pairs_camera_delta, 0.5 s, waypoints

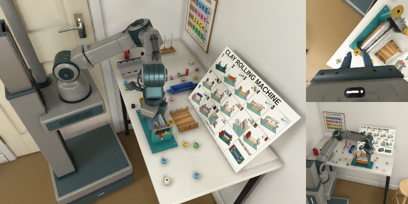R 3 77 843, 0 70 71, 41 -65 64, 33. Camera 796, 0 -70 -72

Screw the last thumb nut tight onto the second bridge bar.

position x=+0 y=+5 z=+5 rotation rx=+0.0 ry=-20.7 rz=-21.2
